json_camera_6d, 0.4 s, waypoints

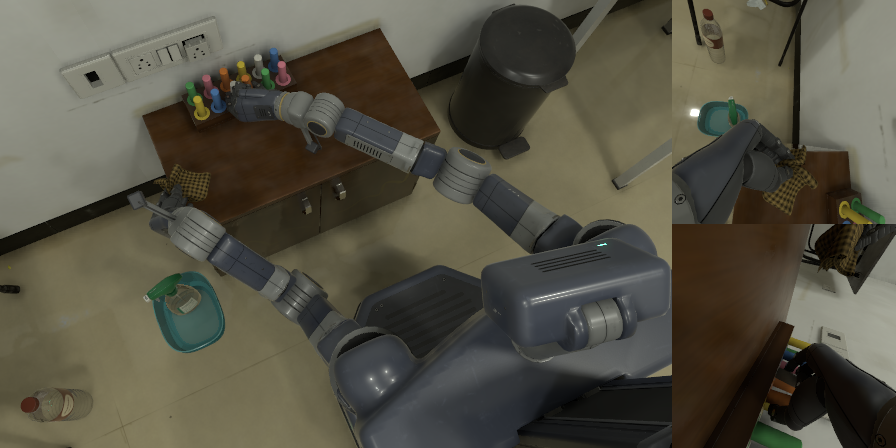R -210 -297 1181, -42 -65 63, -90 40 -18, 28, tips 15 17 124, 16 75 125, 6 45 63, -10 43 56, -22 42 51. L -326 -63 1054, -8 -68 73, 67 -58 -47, 2, tips 11 -37 124, 22 -53 126, 2 -55 129, -13 -49 122, -28 -49 109. Base. Camera 1479, 4 -32 -95
{"right": {"position": [-0.210, -0.297, 1.181], "rotation": [0.137, 0.644, 0.753, -0.898, 0.402, -0.180], "gripper": 0.028, "thumb": [0.015, 0.017, 0.124], "index": [0.016, 0.075, 0.125], "middle": [0.006, 0.045, 0.063], "ring": [-0.010, 0.043, 0.056], "little": [-0.022, 0.042, 0.051]}, "left": {"position": [-0.326, -0.063, 1.054], "rotation": [-0.740, -0.455, -0.496, 0.668, -0.580, -0.465], "gripper": 0.002, "thumb": [0.011, -0.037, 0.124], "index": [0.022, -0.053, 0.126], "middle": [0.002, -0.055, 0.129], "ring": [-0.013, -0.049, 0.122], "little": [-0.028, -0.049, 0.109]}, "base": [0.000, 0.000, 0.000]}

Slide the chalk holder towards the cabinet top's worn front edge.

{"right": {"position": [-0.163, -0.232, 1.161], "rotation": [0.208, 0.615, 0.761, -0.809, 0.545, -0.220], "gripper": 0.013, "thumb": [0.016, 0.035, 0.121], "index": [0.017, 0.058, 0.121], "middle": [0.006, 0.045, 0.063], "ring": [-0.010, 0.044, 0.055], "little": [-0.021, 0.041, 0.051]}, "left": {"position": [-0.326, -0.063, 1.054], "rotation": [-0.741, -0.454, -0.495, 0.668, -0.581, -0.466], "gripper": 0.000, "thumb": [0.020, -0.072, 0.108], "index": [0.019, -0.030, 0.116], "middle": [0.005, -0.037, 0.120], "ring": [-0.012, -0.047, 0.122], "little": [-0.028, -0.049, 0.109]}, "base": [0.000, 0.000, 0.000]}
